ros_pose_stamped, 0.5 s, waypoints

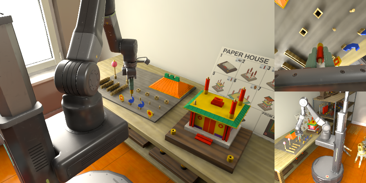R 434 134 74, 0 0 -100, -63 -77 0, 15. Base. Camera -261 -605 651, 61 61 -52, 70 -72 -2
pose: {position: {x: 0.4343, y: 0.1344, z: 0.0737}, orientation: {x: 0.941, y: -0.337, z: 0.002, w: 0.001}}
gripper: {position: 0.0152}
base: {forward: 0.0000, left: 0.0000, turn_left: 0.000}

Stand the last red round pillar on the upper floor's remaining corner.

pose: {position: {x: 0.4229, y: -0.0168, z: 0.1732}, orientation: {x: 0.941, y: -0.337, z: 0.001, w: 0.001}}
gripper: {position: 0.0111}
